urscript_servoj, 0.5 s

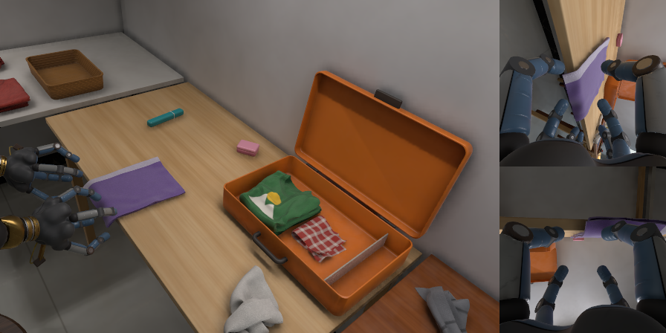R joints 84 37 -147 103 -51 -49 47, 571 -105 48, 89 16 -44, 18 75 64, 88, tips 0 -54 179, 54 0 179, 0 54 179, -54 0 179. L joints 67 47 -146 103 -49 -55 -30, 572 114 46, 87 -21 -44, 47 61 64, 88, tips 0 54 179, 53 0 179, 0 -54 179, -54 0 179. Torso joints 500. Base. Camera 365 -920 850, 54 58 -61, 77 -63 8
servoj([1.4603, 0.6436, -2.5632, 1.7921, -0.8940, -0.8493, 0.8278]) # right
rq_move(140) # right
set_thumb([0.000, -0.054, 0.179]) # right
set_index([0.054, 0.000, 0.179]) # right
set_middle([0.000, 0.054, 0.179]) # right
set_ring([-0.054, 0.000, 0.179]) # right
servoj([1.1725, 0.8196, -2.5554, 1.7948, -0.8465, -0.9652, -0.5239]) # left
rq_move(141) # left
set_thumb([0.000, 0.054, 0.179]) # left
set_index([0.053, 0.000, 0.179]) # left
set_middle([0.000, -0.054, 0.179]) # left
set_ring([-0.054, 0.000, 0.179]) # left
set_torso([0.500])
set_base([0.000, 0.000, 0.0000])

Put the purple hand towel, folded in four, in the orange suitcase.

servoj([1.4290, 0.5615, -2.5225, 1.5974, -1.0464, -0.7778, 0.9763]) # right
servoj([1.1412, 0.7144, -2.5185, 1.5975, -0.9590, -0.9480, -0.4047]) # left
set_thumb([0.000, 0.053, 0.179]) # left
set_middle([0.000, -0.053, 0.178]) # left
set_base([0.000, 0.000, 0.0002])
